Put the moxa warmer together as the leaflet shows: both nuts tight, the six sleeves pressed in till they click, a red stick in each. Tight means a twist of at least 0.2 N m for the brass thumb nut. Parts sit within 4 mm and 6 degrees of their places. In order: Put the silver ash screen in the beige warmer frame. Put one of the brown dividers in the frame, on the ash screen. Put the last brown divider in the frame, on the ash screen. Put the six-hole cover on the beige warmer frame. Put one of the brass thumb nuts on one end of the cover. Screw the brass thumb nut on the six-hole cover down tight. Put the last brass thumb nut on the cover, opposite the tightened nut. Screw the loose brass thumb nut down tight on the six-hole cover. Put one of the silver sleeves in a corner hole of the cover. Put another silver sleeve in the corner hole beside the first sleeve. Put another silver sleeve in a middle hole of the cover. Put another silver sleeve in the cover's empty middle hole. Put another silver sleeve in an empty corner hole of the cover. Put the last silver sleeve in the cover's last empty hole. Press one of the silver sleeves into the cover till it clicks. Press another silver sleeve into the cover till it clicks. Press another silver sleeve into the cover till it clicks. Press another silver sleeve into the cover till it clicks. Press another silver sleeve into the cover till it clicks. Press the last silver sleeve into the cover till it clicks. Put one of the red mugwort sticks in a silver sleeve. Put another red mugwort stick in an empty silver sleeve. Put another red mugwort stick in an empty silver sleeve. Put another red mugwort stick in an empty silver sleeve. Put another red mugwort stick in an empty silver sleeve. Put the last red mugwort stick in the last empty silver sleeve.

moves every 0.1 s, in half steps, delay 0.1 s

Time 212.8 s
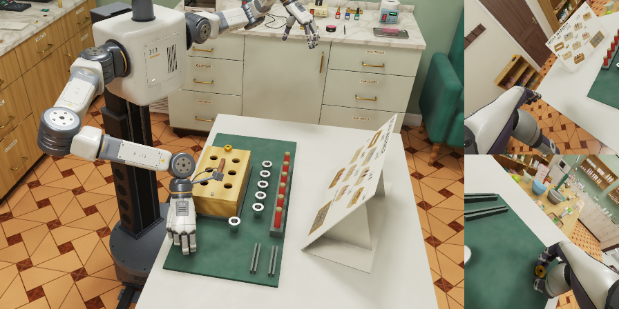C536 R472734465500600500507500400019t515531624i524565625m506565624r490540564l479539557e392656486 L563657645500600500422500562096t515512623i521394624m504394625r487393622l472396602e522659722

R501472503500498500500t500509498i499495499m500494499r500500497l501500497e498480499
R503446507500496500500r500500497e488472499
R511424519500490500500r500500497e488472499
R517416536500486500500r500500497l500500498e492470502
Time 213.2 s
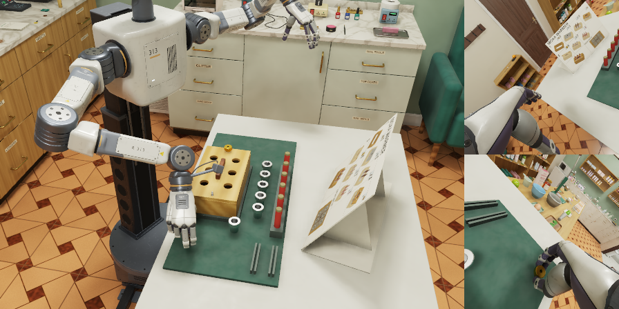C536 R473724467500600500511500401019t515530624i523564625m506565625r490540560l479539555e390651486 L563656645500600500422500562096t515512623i521394624m504394625r487393622l472396602e522659722

R524424554500484500500
R531438569501482503500
R537454581501480503500t501511496i499494498m500494497r500501498l500501498
R540470584500482500500t501510498i500495499
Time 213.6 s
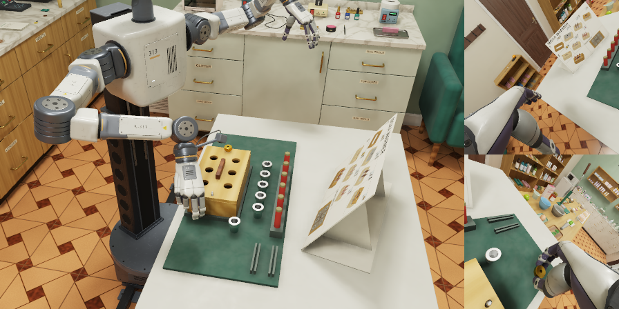C536 R479710481500600500524500403019t515530624i523564625m506565625r491540558l479540553e393646486 L563656645500600500422500562096t515512623i521394624m504394625r487393622l472396602e522659722

R536482579500486500500e548488501
R531492569500490500500m499495498r499501499l500501499e545486501
R522500546500494500500t501510497i499496499
R513506528500496500500
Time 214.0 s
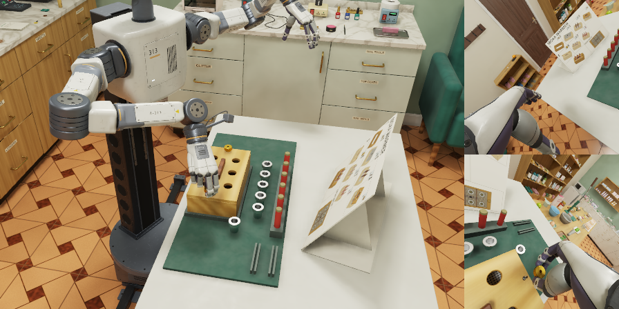C536 R486708496500600499532500405019t515530624i524564625m506564625r490541557l478541551e403644486 L563657646500600500422500563096t515512623i521394624m504394625r487393622l472396602e522659722

R507504514r500502499l500501500
R504502508
R502500504
hold
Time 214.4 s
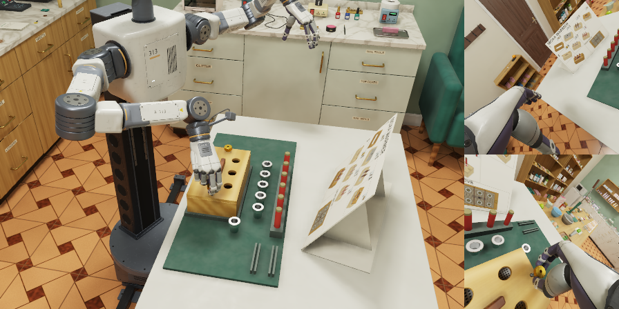C536 R487708498500600499532500405019t515530624i524564625m506564625r490543556l478542551e405645486 L563656645500600500422500562096t515512623i521394624m504394625r487393622l472396602e522659722

hold
hold
R502504501502500497500
R502508504
R501514503501500498500
